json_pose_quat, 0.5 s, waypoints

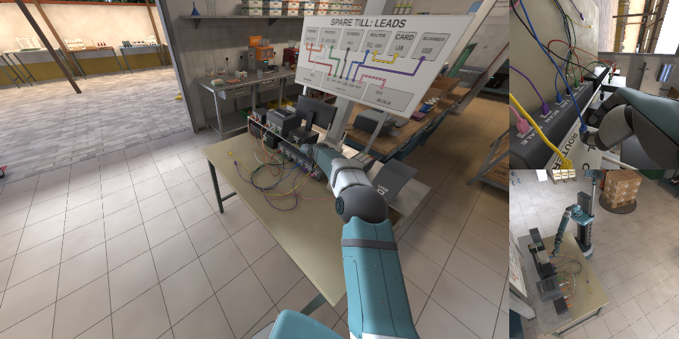R 812 355 203, 72 -23 -66, 31 95 0, 9, tips 16 29 124, 16 63 125, 6 43 74. Base. Head 32 42. Camera 11 218 766, 63 40 -67, 54 -84 0
{"arm": {"position": [0.812, 0.355, 0.203], "rotation": [0.409, 0.143, 0.899, -0.065], "gripper": 0.009, "thumb": [0.016, 0.029, 0.124], "index": [0.016, 0.063, 0.125], "middle": [0.006, 0.043, 0.074]}, "base": [0.000, 0.000, 0.000], "head": [0.565, 0.734]}

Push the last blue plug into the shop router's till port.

{"arm": {"position": [0.818, 0.357, 0.187], "rotation": [0.412, 0.144, 0.897, -0.063], "gripper": 0.008, "thumb": [0.015, 0.030, 0.124], "index": [0.015, 0.063, 0.125]}, "base": [0.000, 0.000, 0.001]}
